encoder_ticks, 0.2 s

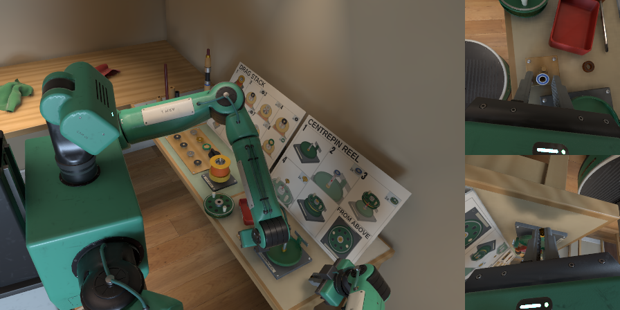R joints 93 56 -108 98 -51 57 -98, 576 -223 49, -9 64 -77, -86 -44 -27, 8. L joints 105 -8 -121 93 102 -92 -4, 480 -20 24, 7 56 -82, 99 -12 0, 33. Torso joints 522. Base. Camera 85 -654 949, 34 70 -63, 92 -39 6
3109,2690,820,3159,1472,2697,931,8,3237,1962,675,3107,3210,999,2003,33,522,0,0,2048

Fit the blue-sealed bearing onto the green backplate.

3109,2690,820,3159,1472,2697,931,0,3237,1962,676,3106,3210,999,2003,0,522,0,0,2048
